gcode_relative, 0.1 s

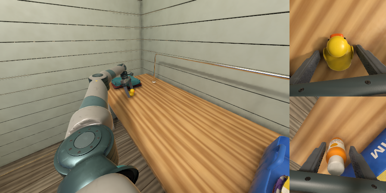R 360 -351 50, 0 0 -100, 86 51 0, 62. L 471 841 21, 17 -20 -96, -76 -65 0, 95. Base. Head 55 32. Camera 105 75 511, 49 69 -53, 82 -57 0

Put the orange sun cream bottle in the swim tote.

T1 G91 G1 X0.4 Y-0.2 Z0.0 A0.0 B0.0 C0.0 S58.5
T2 G91 G1 X0.0 Y0.0 Z0.0 A0.0 B0.0 C0.0 S92.5
